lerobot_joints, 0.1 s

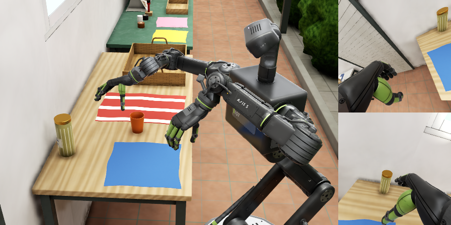R joints 83 65 -66 117 45 -84 96, 546 -314 241, 43 19 -88, 72 -66 21, 96, tips 15 -12 123, 21 106 124, 4 106 125, -13 107 122, -28 104 102. L joints 123 48 -88 116 89 -87 63, 438 154 322, 0 0 -100, -99 10 0, 50, tips 15 -14 124, 21 -79 126, 4 -80 125, -12 -80 122, -27 -82 109. Torso joints 355. Base. Camera 914 1115 1061, -35 -79 -51, -92 40 1
{"right_j1.pos": 82.7, "right_j2.pos": 65.4, "right_j3.pos": -66.5, "right_j4.pos": 117.2, "right_j5.pos": 44.9, "right_j6.pos": -83.7, "right_j7.pos": 95.6, "right_grip.pos": 100, "right_thumb_x.pos": 15.0, "right_thumb_y.pos": -12.1, "right_thumb_z.pos": 123.1, "right_index_x.pos": 21.1, "right_index_y.pos": 105.7, "right_index_z.pos": 124.2, "right_middle_x.pos": 4.0, "right_middle_y.pos": 106.4, "right_middle_z.pos": 125.3, "right_ring_x.pos": -12.5, "right_ring_y.pos": 106.7, "right_ring_z.pos": 121.6, "right_little_x.pos": -28.2, "right_little_y.pos": 104.4, "right_little_z.pos": 102.2, "left_j1.pos": 123.0, "left_j2.pos": 48.3, "left_j3.pos": -87.8, "left_j4.pos": 115.5, "left_j5.pos": 88.7, "left_j6.pos": -87.2, "left_j7.pos": 62.7, "left_grip.pos": 52, "left_thumb_x.pos": 14.7, "left_thumb_y.pos": -14.4, "left_thumb_z.pos": 124.2, "left_index_x.pos": 21.0, "left_index_y.pos": -79.2, "left_index_z.pos": 125.5, "left_middle_x.pos": 4.1, "left_middle_y.pos": -79.8, "left_middle_z.pos": 125.3, "left_ring_x.pos": -12.4, "left_ring_y.pos": -80.0, "left_ring_z.pos": 121.6, "left_little_x.pos": -27.3, "left_little_y.pos": -81.9, "left_little_z.pos": 109.3, "t1.pos": 355.1, "forward.pos": 0.0, "left.pos": 0.0, "turn_left.pos": 0.0}

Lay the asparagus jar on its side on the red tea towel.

{"right_j1.pos": 81.7, "right_j2.pos": 63.4, "right_j3.pos": -67.3, "right_j4.pos": 115.4, "right_j5.pos": 39.5, "right_j6.pos": -86.0, "right_j7.pos": 104.6, "right_grip.pos": 100, "right_thumb_x.pos": 14.9, "right_thumb_y.pos": -12.0, "right_thumb_z.pos": 123.1, "right_index_x.pos": 21.1, "right_index_y.pos": 105.6, "right_index_z.pos": 124.3, "right_middle_x.pos": 3.9, "right_middle_y.pos": 106.3, "right_middle_z.pos": 125.3, "right_ring_x.pos": -12.6, "right_ring_y.pos": 106.7, "right_ring_z.pos": 121.6, "right_little_x.pos": -28.2, "right_little_y.pos": 104.3, "right_little_z.pos": 102.2, "left_j1.pos": 121.4, "left_j2.pos": 53.4, "left_j3.pos": -88.6, "left_j4.pos": 117.6, "left_j5.pos": 87.3, "left_j6.pos": -84.9, "left_j7.pos": 58.7, "left_grip.pos": 53, "left_thumb_x.pos": 14.7, "left_thumb_y.pos": -14.0, "left_thumb_z.pos": 124.2, "left_index_x.pos": 20.9, "left_index_y.pos": -79.3, "left_index_z.pos": 125.6, "left_middle_x.pos": 4.1, "left_middle_y.pos": -79.6, "left_middle_z.pos": 124.9, "left_ring_x.pos": -12.4, "left_ring_y.pos": -79.8, "left_ring_z.pos": 121.6, "left_little_x.pos": -27.3, "left_little_y.pos": -82.0, "left_little_z.pos": 109.2, "t1.pos": 355.0, "forward.pos": 0.0, "left.pos": -0.1, "turn_left.pos": 0.0}
